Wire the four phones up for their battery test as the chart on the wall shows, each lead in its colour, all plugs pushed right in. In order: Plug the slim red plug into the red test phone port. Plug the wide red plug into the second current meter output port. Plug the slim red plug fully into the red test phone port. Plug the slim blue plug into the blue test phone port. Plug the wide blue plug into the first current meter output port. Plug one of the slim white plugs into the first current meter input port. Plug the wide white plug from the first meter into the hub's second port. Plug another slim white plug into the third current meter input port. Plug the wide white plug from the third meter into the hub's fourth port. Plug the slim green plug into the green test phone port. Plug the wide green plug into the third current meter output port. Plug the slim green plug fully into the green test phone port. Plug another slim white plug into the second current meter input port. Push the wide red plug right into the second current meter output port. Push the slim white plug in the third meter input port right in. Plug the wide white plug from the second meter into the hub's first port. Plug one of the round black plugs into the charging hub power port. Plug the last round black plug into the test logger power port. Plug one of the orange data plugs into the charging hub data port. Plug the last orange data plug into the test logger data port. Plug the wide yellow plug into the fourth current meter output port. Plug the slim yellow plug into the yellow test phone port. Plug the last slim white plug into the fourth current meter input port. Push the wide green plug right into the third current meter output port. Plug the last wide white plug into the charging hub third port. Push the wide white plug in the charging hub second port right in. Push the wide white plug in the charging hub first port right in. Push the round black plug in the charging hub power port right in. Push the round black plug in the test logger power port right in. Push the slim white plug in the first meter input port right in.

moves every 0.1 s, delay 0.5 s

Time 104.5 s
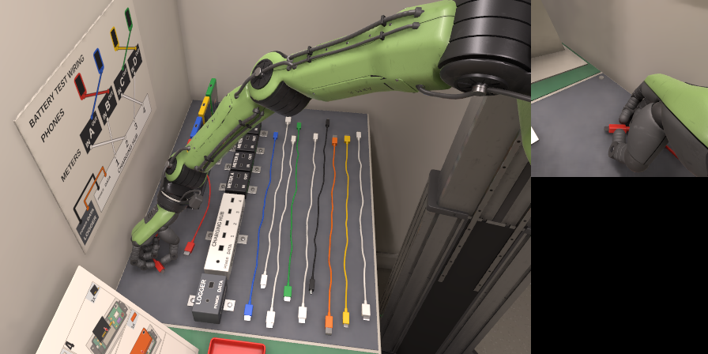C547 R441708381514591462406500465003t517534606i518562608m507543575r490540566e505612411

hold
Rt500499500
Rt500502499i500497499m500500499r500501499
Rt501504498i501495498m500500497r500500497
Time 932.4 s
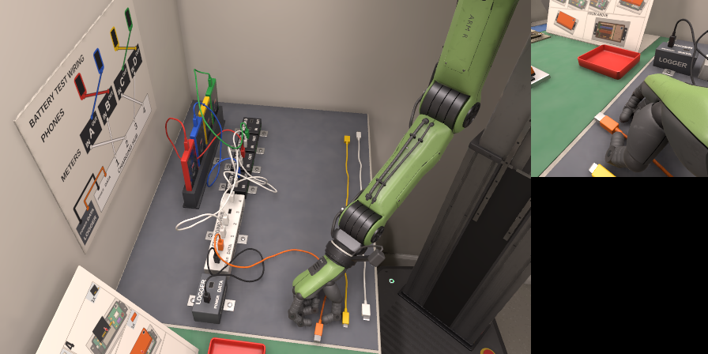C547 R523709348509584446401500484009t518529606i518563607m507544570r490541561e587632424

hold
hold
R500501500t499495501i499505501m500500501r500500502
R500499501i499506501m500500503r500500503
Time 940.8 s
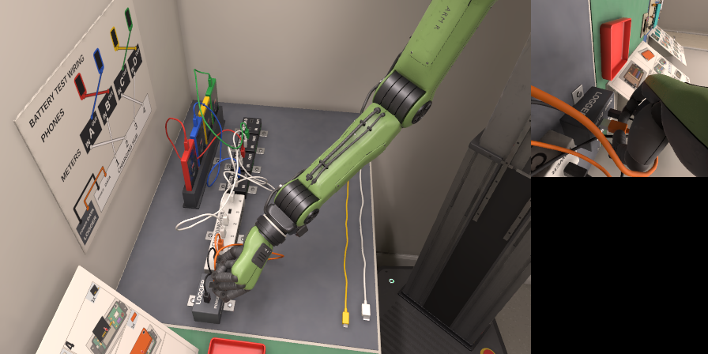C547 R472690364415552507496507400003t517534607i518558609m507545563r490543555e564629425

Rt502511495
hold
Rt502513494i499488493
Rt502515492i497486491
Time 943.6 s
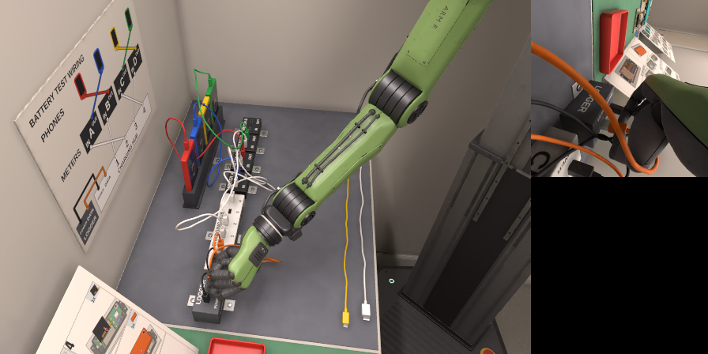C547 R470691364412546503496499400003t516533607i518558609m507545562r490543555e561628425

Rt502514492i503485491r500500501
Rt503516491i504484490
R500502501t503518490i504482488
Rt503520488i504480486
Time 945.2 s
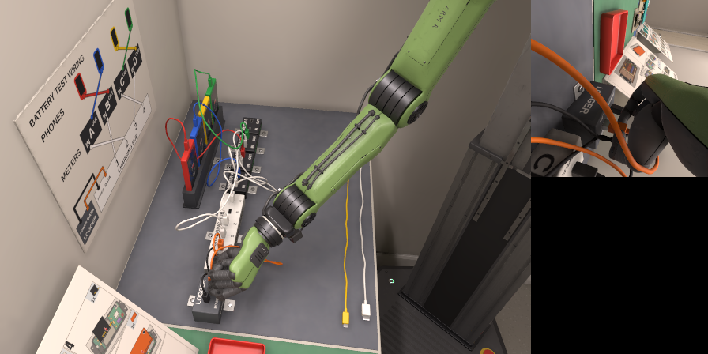C547 R470692364411546502496497400003t516534607i518558609m507545563r490543556e561628424

hold
R500506502
R500507502
hold
hold
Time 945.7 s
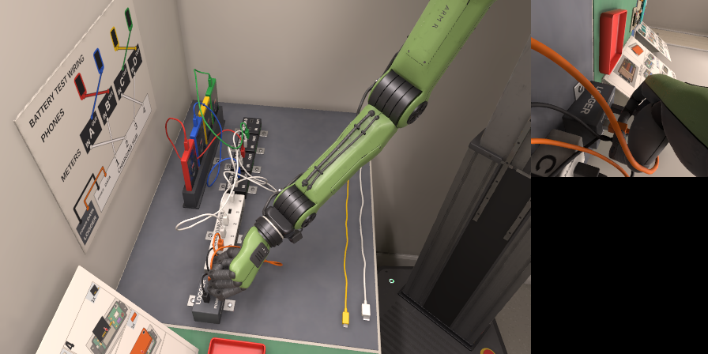C547 R470692365411545502495495400003t517534607i518558609m507545563r490543556e561628424

hold
hold
hold
hold
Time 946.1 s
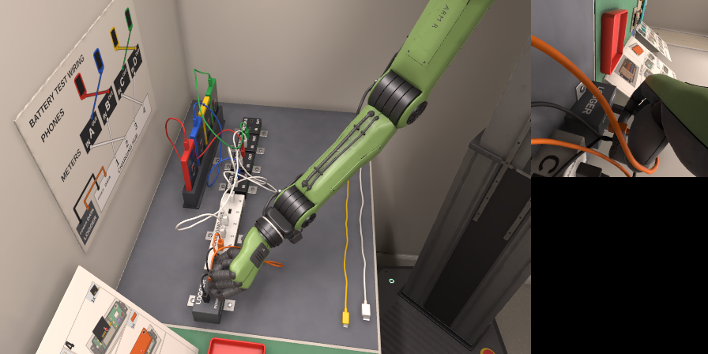C547 R470692365411545502495495400003t517534607i518558609m507545563r490543556e560628423

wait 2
R500506502
R500508502
R501509502
R501510502501500499500
R501511503
R501512503
R501513503
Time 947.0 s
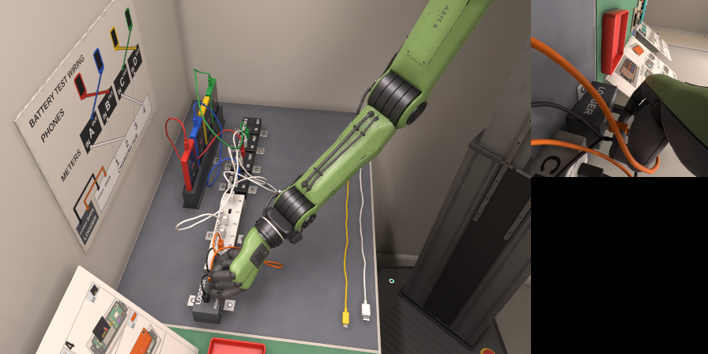C547 R470693365411545502495495400002t517534607i518558609m507545563r490543556e560628423

R501513504
hold
hold
hold
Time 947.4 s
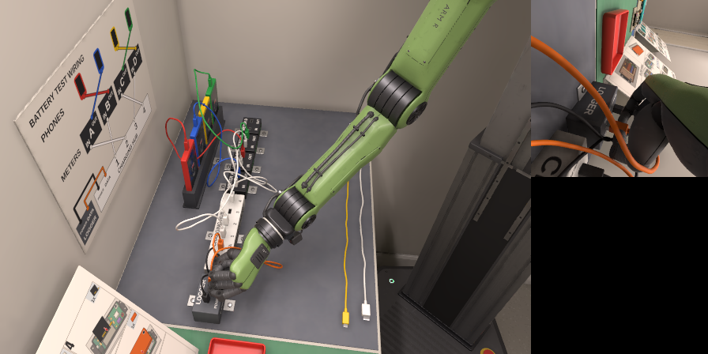C547 R470693365411545502495495400002t516534607i518558609m507545563r490543556e560628423

hold
R500508502t504521487
R499505501t504516491i504484489m500500502r500499502
R499503501t502505496i501495495m500499506r500498506
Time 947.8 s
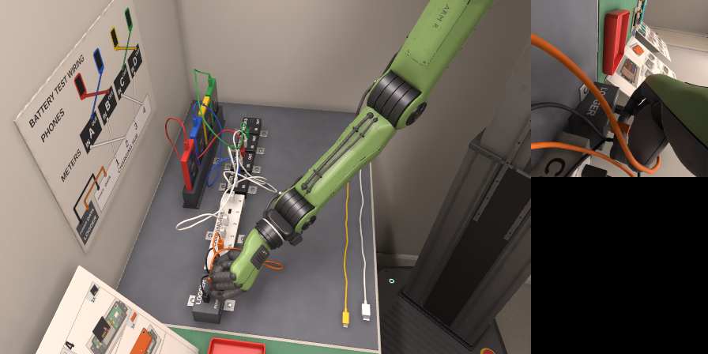C547 R470694365411545502495495400002t516534607i518558610m507545563r490543556e559628422

R499501500t502498499i500504498m500497509r500499507
R498497499502500498500t502497500i500505498m499499509r500499506
R498493498503501497500t501496501i499506499m500499504r500499505
R495488498m500501502
R494487499502501499500t500498500m500501501
R496492500i500501501
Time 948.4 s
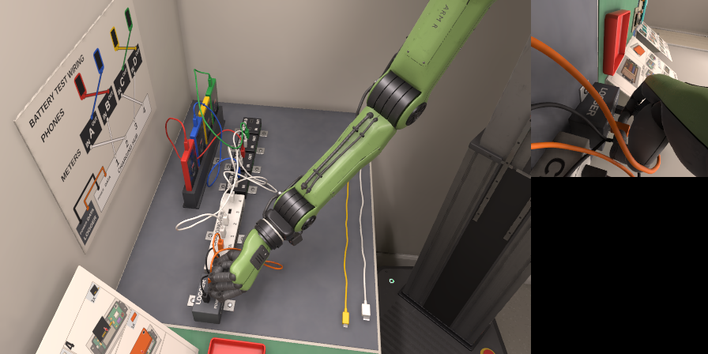C547 R470694365411546502495495400002t516534607i518558609m507544565r490542558e560628423

Rt500501500i500500501
R500500500500500500500t500501499
Rt500504499i500497499m500500499r500500499
Rt500505498i501496498m500500497r500500497
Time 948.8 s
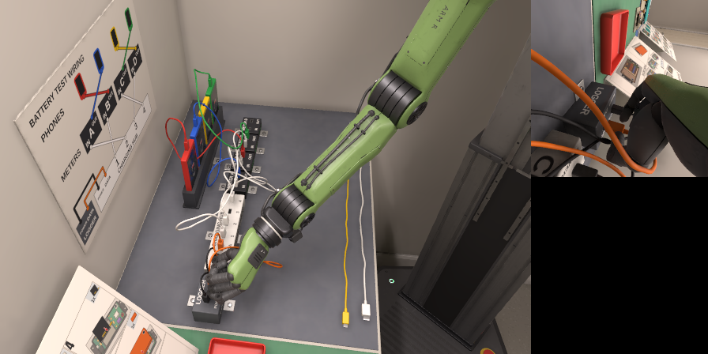C547 R469691364412548504495499400008t518530607i518564607m507543573r490540566e561628424

Rt500504499
Rm500500497r500500497
Rt500501500m500500497r500500497
Rt500502499m500500497
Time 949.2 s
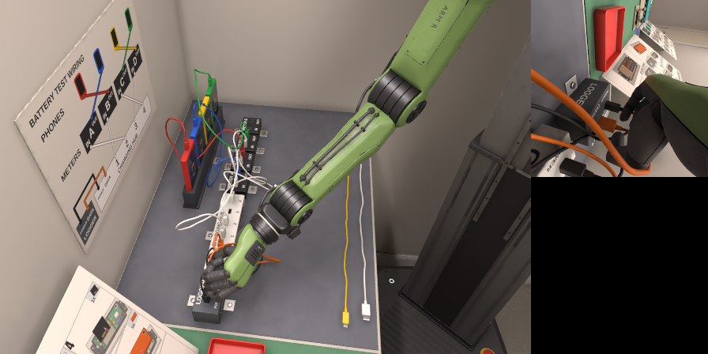C547 R468689364413549505494500400009t518530606i518565608m506544574r490540566e561628425

Rt500503499i500497500m500500497r500500497
Rm500500497r500501497
Rt500503499m500500497
Rt500504499i500498499m500500497r500501498
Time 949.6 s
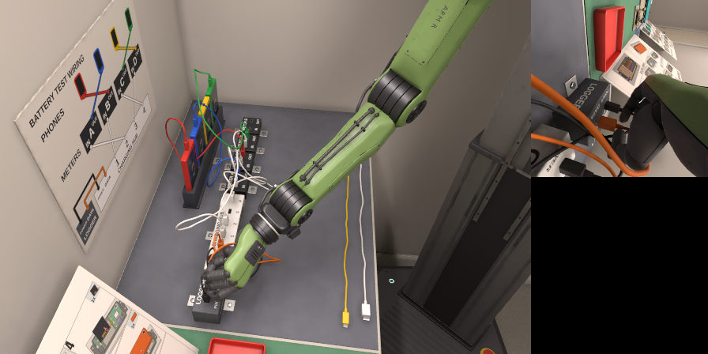C547 R468689364413549505494500400004t518534605i518562606m506544570r490540563e561628425

Rr500501498
Rt501504499i500497499m500501498
Rt501504499r500501499
Rr500501499
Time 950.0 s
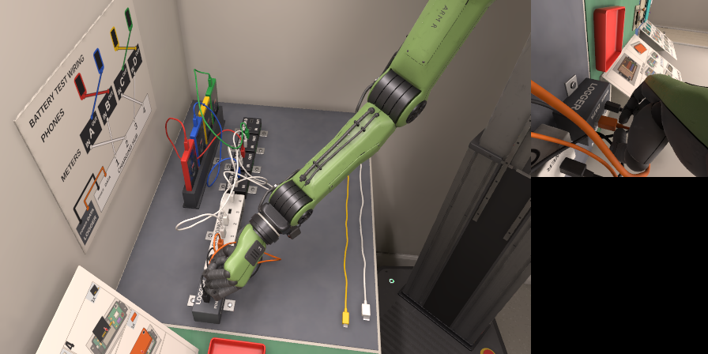C547 R468689364413549505494500400001t517535605i518559606m506544566r490541559e561628425

R500500500t501504498i500497499m500501499
R500499500t501505498
Rt501504499i500498500
R500499500
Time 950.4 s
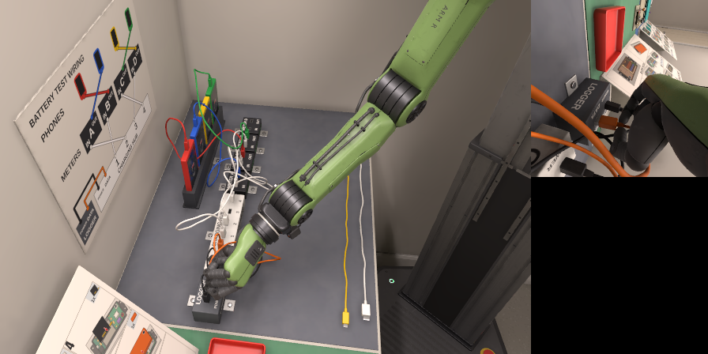C547 R468689364413549505494500400000t517537605i519558606m506544564r490542557e561628425

Ri501497499
Rt501505498
hold
hold
hold
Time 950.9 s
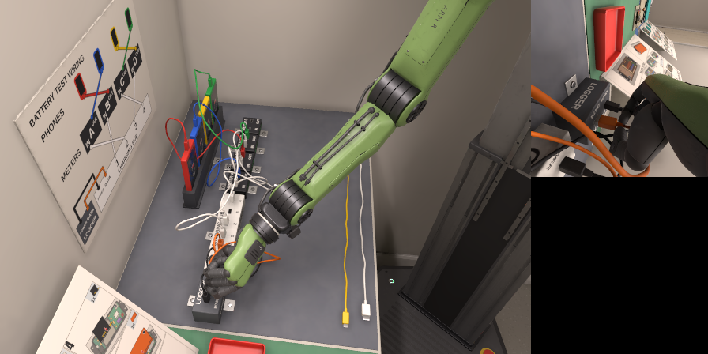C547 R468689364413549505494500400000t518537606i519557607m506545562r490543556e561628425

R500499500
hold
R500498500
hold
Rt500504498i500497499
hold
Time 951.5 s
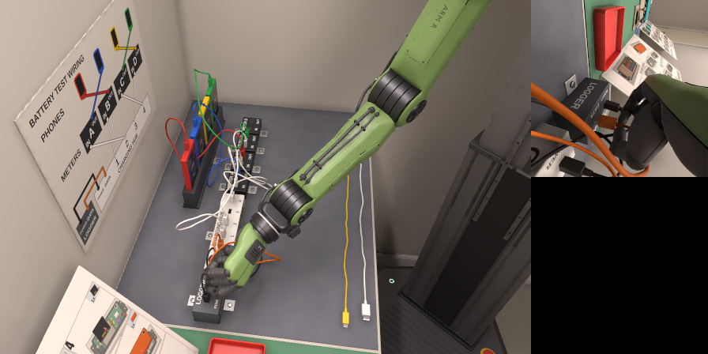C547 R468689364413549505494500400000t518538606i519557607m506545562r490543556e561628425

hold
Ri500497499
hold
R501499500
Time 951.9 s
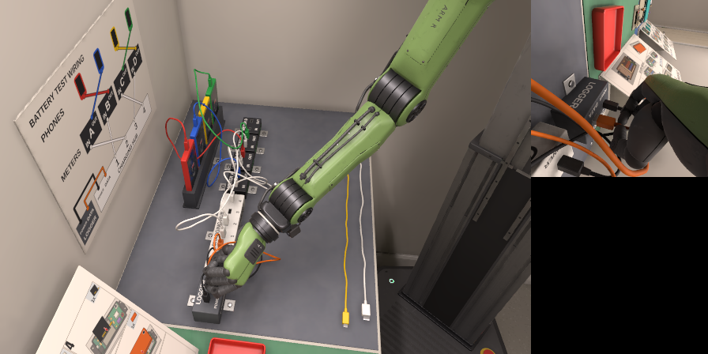C547 R468688364413549505494500400000t518540605i519556606m506545562r490543556e561628426

hold
hold
R500499500t500504498
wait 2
R500500500
R500502500
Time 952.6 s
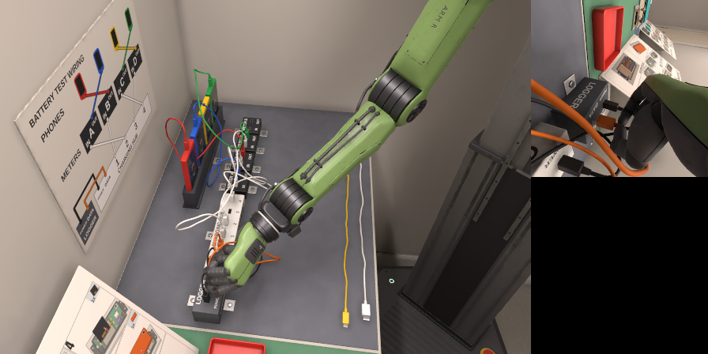C547 R468688365413549505494500400000t518540606i519556607m506545562r490543556e561628426

R500503500
R501504501
R501505502i501496499
R501506502t501505498i501495498
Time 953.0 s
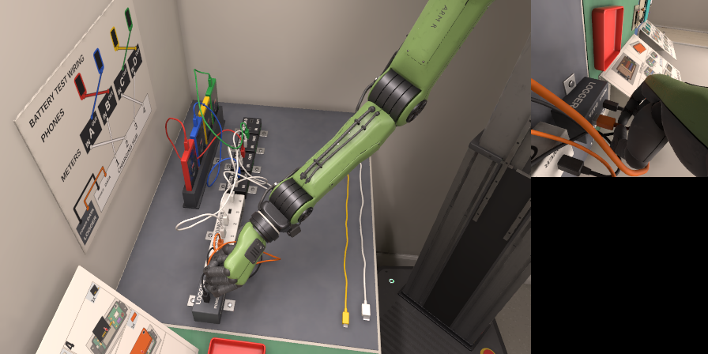C547 R468688365413549505494500400000t518540606i519556607m506545562r490543556e561628426

R501507502t501506497i501494497
R501508503t501507496i501493496
R501509503t502508496i502492496
R501510504t502509495i502491495
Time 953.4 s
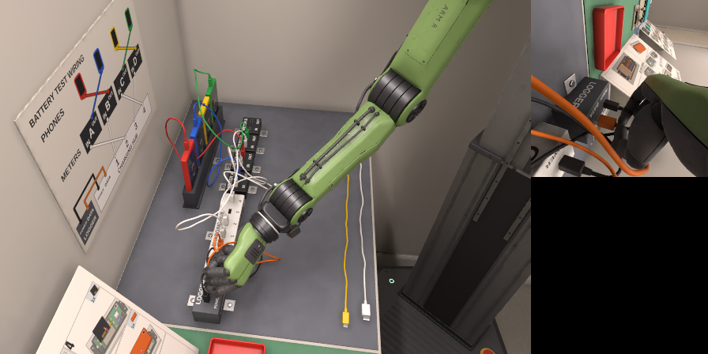C547 R468689365413548505494500400000t517540605i519556607m506545562r490543556e561628425

hold
R502510504
hold
hold
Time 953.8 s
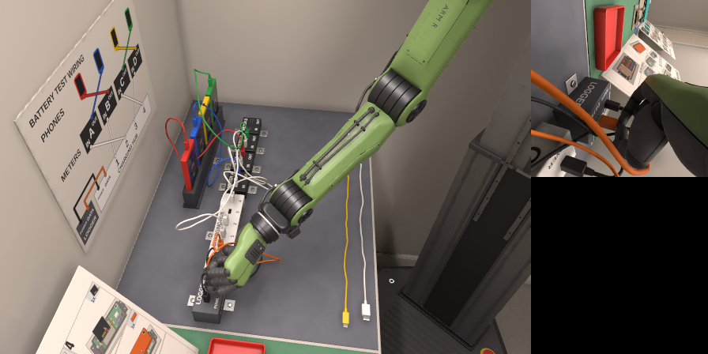C547 R468689365412548505494499400000t517541605i519556607m506545562r490543556e561628425

hold
R502511504
R503512505
R503513505
R503513505
R502511504
hold
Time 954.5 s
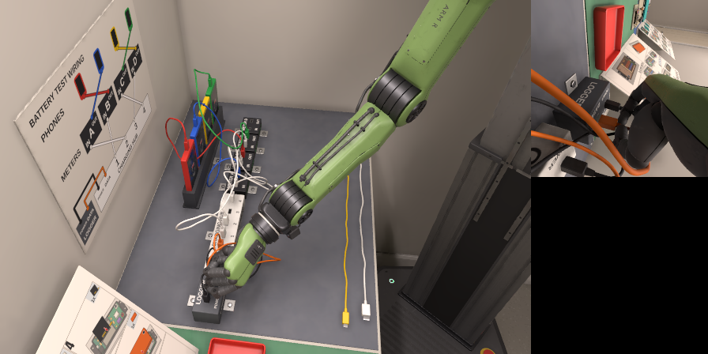C547 R468689365412548504494499400000t517541605i519556607m506545562r490543556e560628425

R502511505
hold
hold
R501508503t502508496i501491496m500499501r500500501
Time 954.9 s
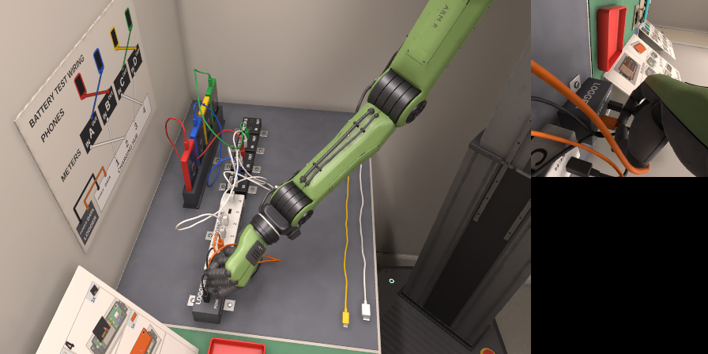C547 R468690365412548504494498400000t517541605i519556607m506545562r490543556e560628425

R501504502t501502498i500496498m500499505r500499504
R501502501t501496501i499501500m500499508r500500507
R501500500t501493502i500503501m500499510r500498509
R504498499t501493502i500504501
R507498499500499500500t500494501i499503501m500499504
R511497499500499500500m500500502
R512497499t500499500
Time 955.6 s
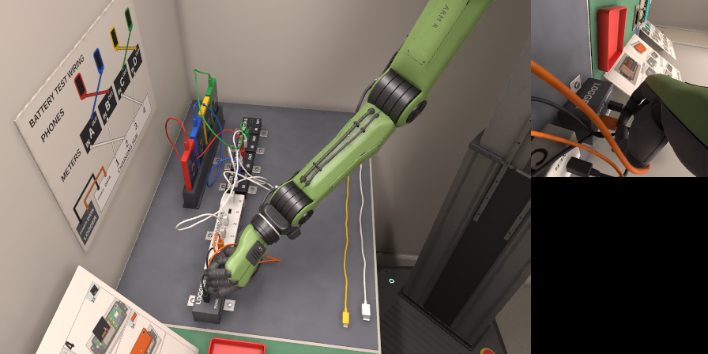C547 R469690365413548505494499400000t517541605i519556607m506544564r490543557e561628425

R508498499t500501500
R503499499500500500500i500499500
hold
R500501500t500501500
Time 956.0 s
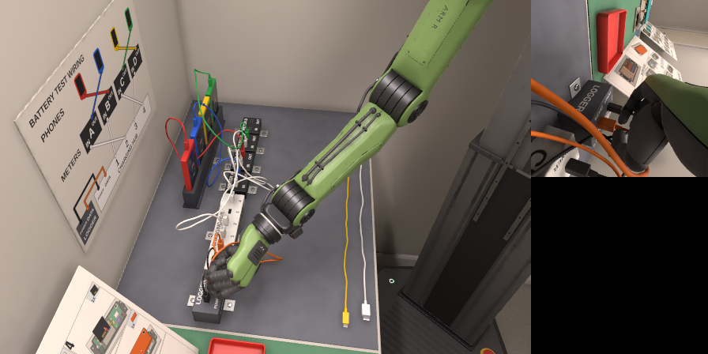C547 R470690365413549505495500400003t518534607i518560608m506543573r490541566e562629426

R501500499t500496500i500505500
R509498492498499500500t499493500i499508499
R520495484495499499500
R534487478491498500500
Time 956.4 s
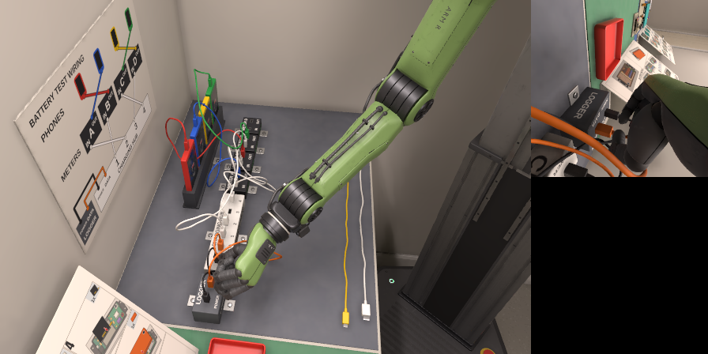C547 R473689364413549504496500400003t518533606i518560608m506543574r490541566e565630427

R544479477489498501500t500498500i500501500
R547473486492497502500
R544470499497497503500
R541473513506496503500
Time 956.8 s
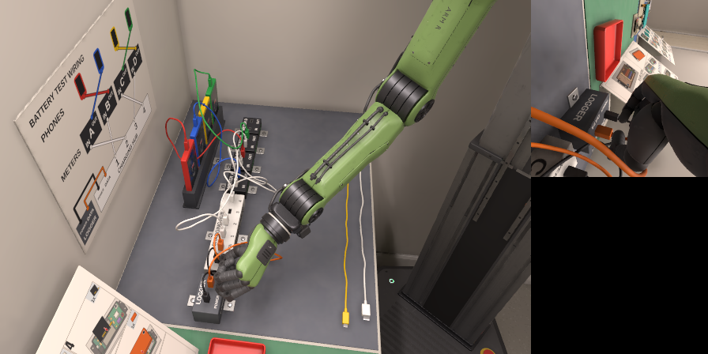C547 R475689363413549503496499400008t518531606i518564608m506543574r490541566e566630427

R537478523514495502500
R531488530521494501500
R526496533524492500500
R522500535526491500500
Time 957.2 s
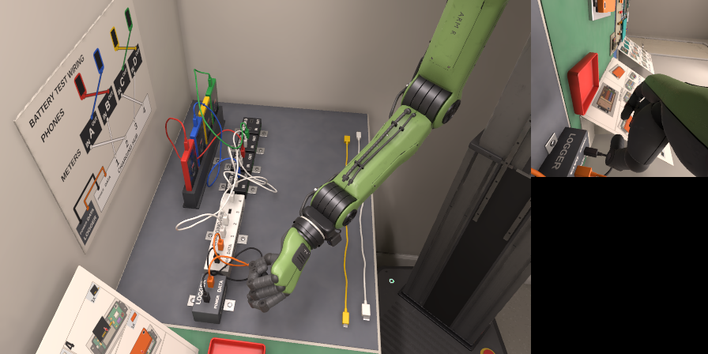C547 R491681354413549494500486401014t517527606i517568607m506543575r490541566e581632429

R518501536526490500500
R513501536526489500500
R510501536525489499500
R506502535525488499500
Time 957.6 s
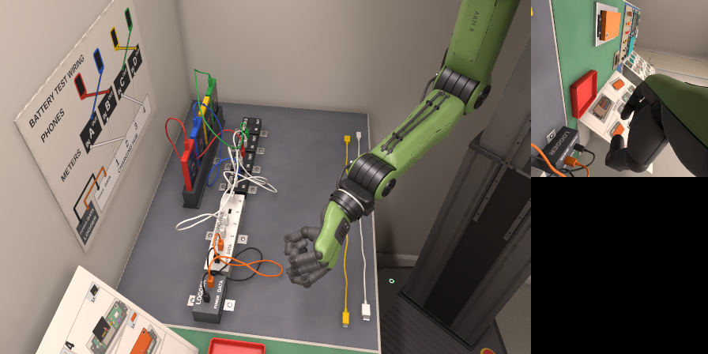C547 R508671363412547496507504400014t517526606i517568607m506543575r490541566e597631439

R504504535525488499500
R502506535525488498500
R502509536525488496500
R503513538525489495500
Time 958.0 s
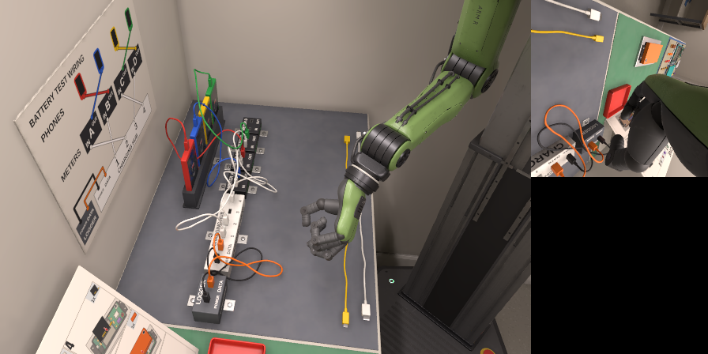C547 R516672378412548501521541411014t517526606i517568607m506543575r490541566e602628449

R503515539524490494500
R502513532519493494500
R501509523513496496500
R500505512
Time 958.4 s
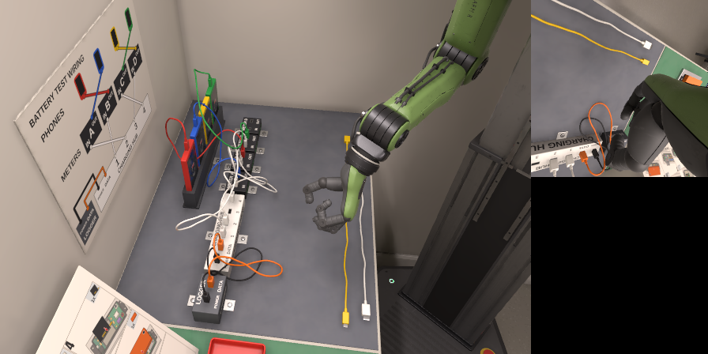C547 R519673393413549503537569437014t517526606i517568607m506543575r490541566e599626457

R500502504502500499500
hold
hold
B500500499
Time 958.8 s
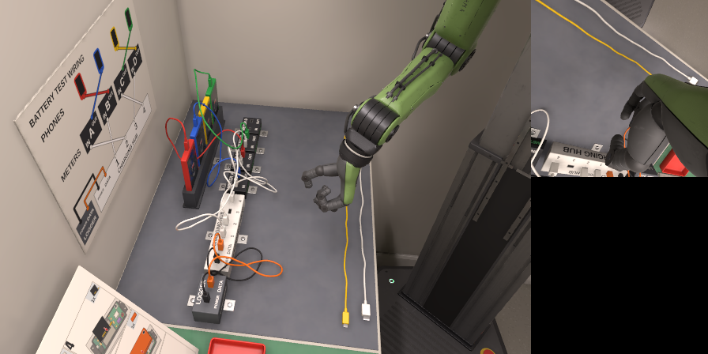C547 R521679408416554507550581469014t517526606i517568607m506543575r490541566e594624463

B503500491
B508500476
B514500460
B519499446
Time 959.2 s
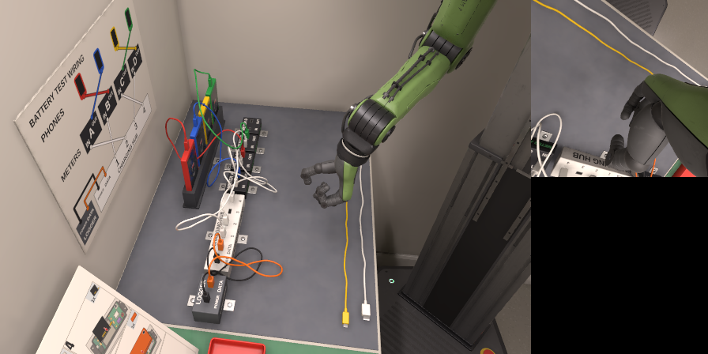C547 R521680412417555509552582474014t517526606i517568607m506543575r490541566e593624464

R499500500 B522499435
B524498430
R500500501 B524498431
B522499436
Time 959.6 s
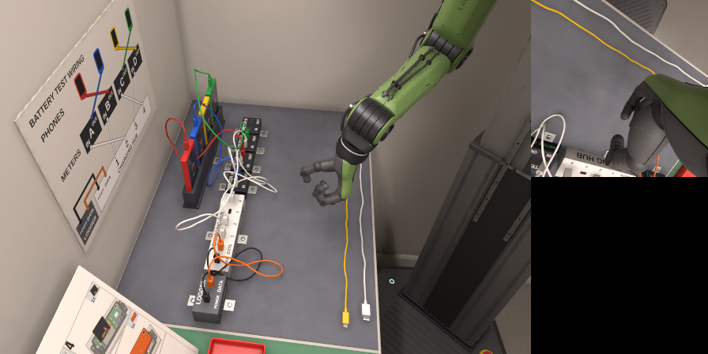C547 R520680414418555512551582473014t517526606i517568607m506543575r490541566e594624464

B519499445
B515499456
B510500471
B504500488
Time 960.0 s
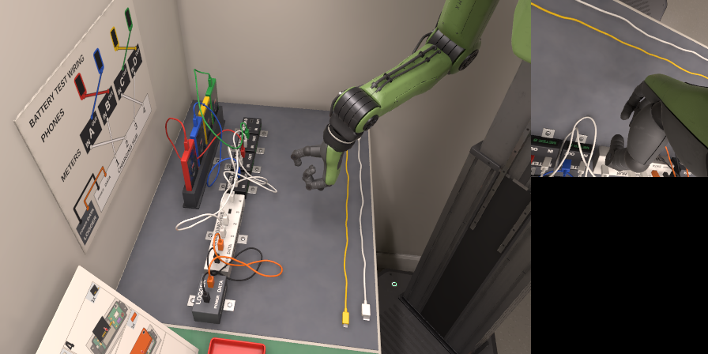C547 R515680428421555526545582464014t517526606i517568607m506543575r490541566e597624464

R500499499
hold
hold
hold
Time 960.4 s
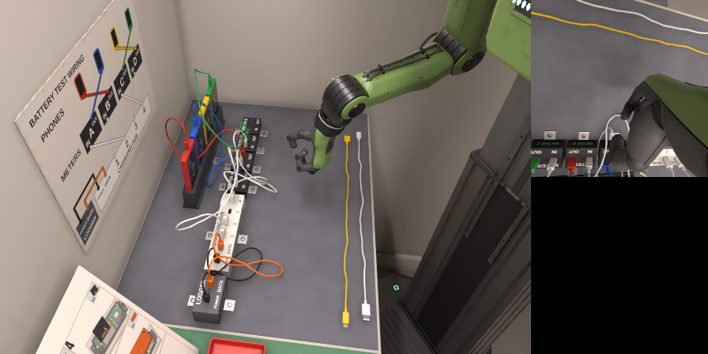C547 R514680441427555539539582457014t517526606i517568607m506543575r490541566e601624463

hold
R508499506503498496500
R517499513507496492500
R526501521511493486500
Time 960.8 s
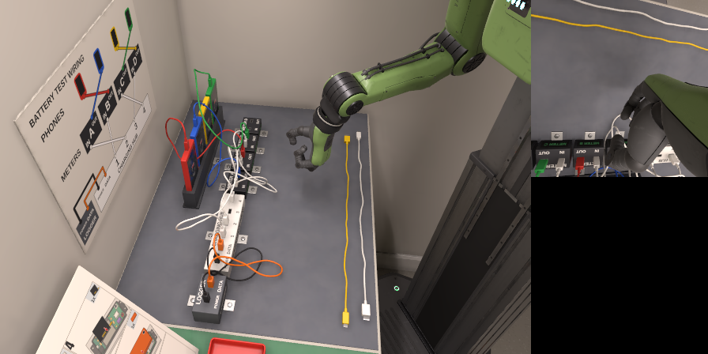C547 R514680443428555541538582456014t517526606i517568607m506543575r490541566e601624462

R530504526514491482500
R530506528515490480500
R529508528514490479500
R527510528513490478500
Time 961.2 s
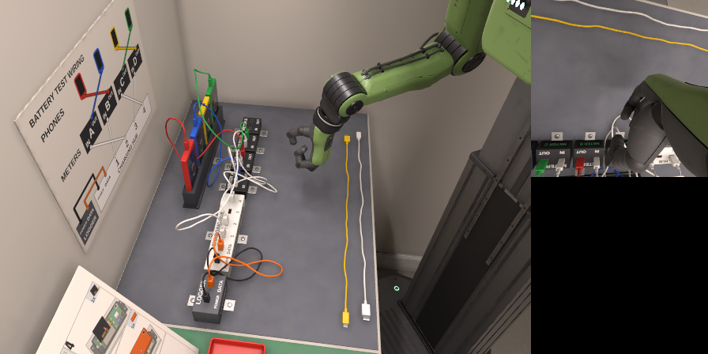C547 R515680444428556541540581458014t517526606i517568607m506543575r490541566e601624463

R526511527512490477500
R524512526510491477500
R524513526509491477500
R524515525508492476500
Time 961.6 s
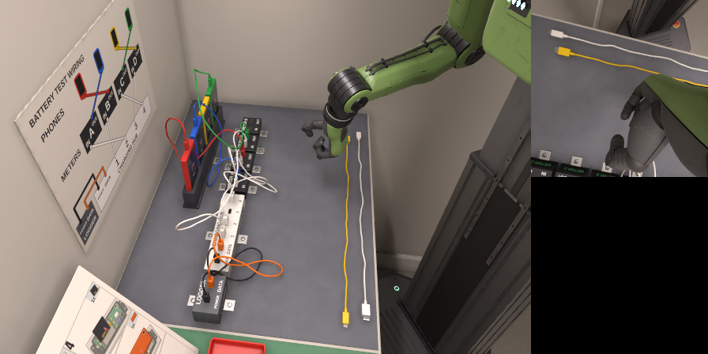C547 R527682454437565544563575479014t517526606i517568607m506543575r490541566e602622467

R523517524506493475500
R522521522504494474500
R521524520503496476500
R515522512501499483500
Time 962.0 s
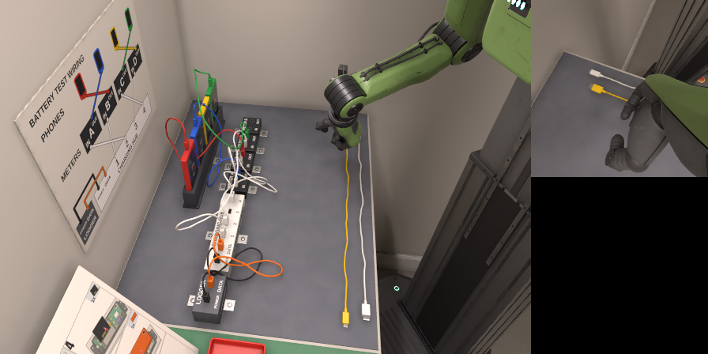C547 R539687466454575547586552502014t517526606i517568607m506543575r490541566e601621469

R507517505500500491500
R503509500
R501503499
R501500499500500500500
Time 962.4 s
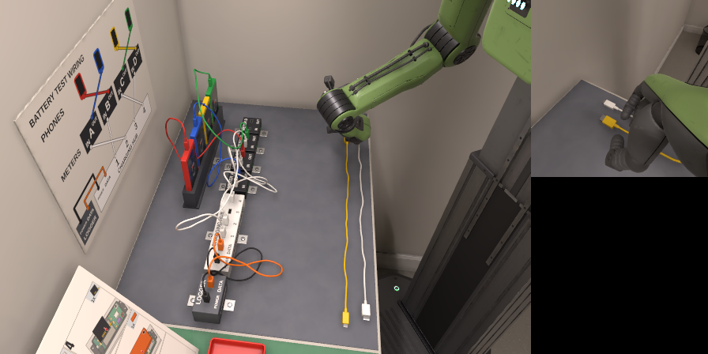C547 R550695476478583550597517515014t517526606i517568607m506543575r490541566e596623468

R500500500
hold
R500502501
R500503503
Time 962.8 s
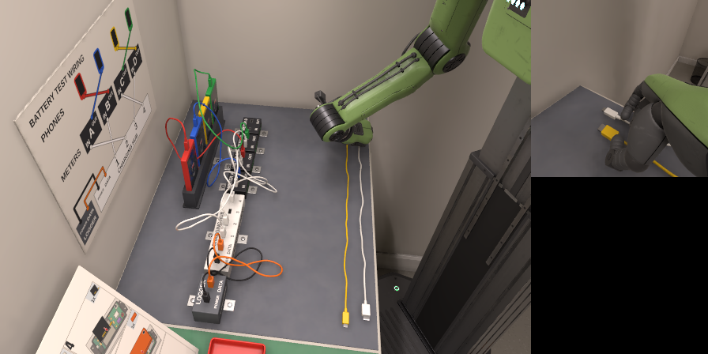C547 R555702480492586551599500517014t517526606i517568607m506543575r490541566e592625465

R500504504
R500504504
R500504504
R500503504
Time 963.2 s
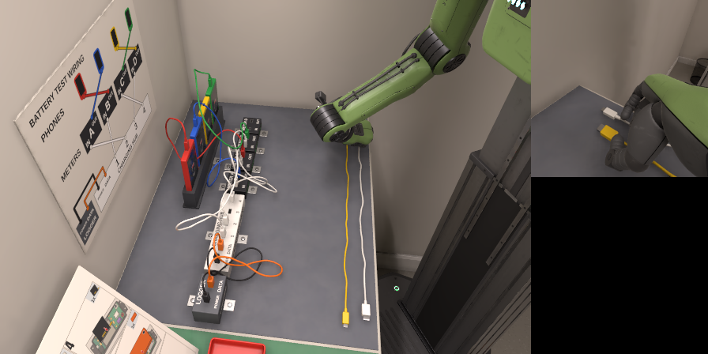C547 R555703480492586551599500517014t517526606i517568607m506543575r490541566e592625465

R500503504500500500500
R500504503
R500505502
R500506500
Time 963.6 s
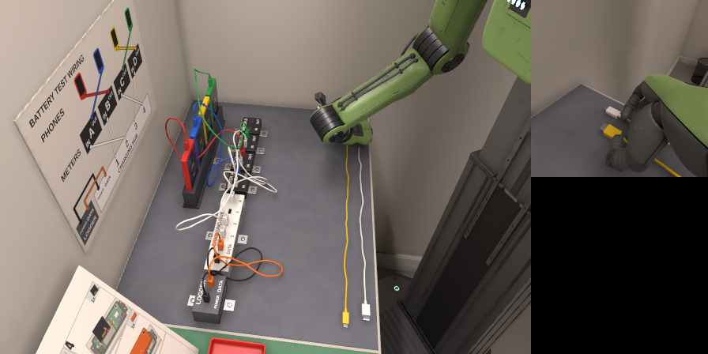C547 R555704481491586551599500517014t517526606i517568607m506543575r490541566e591625465

R500506499
R500506500500501500500
R500505500
R500505499
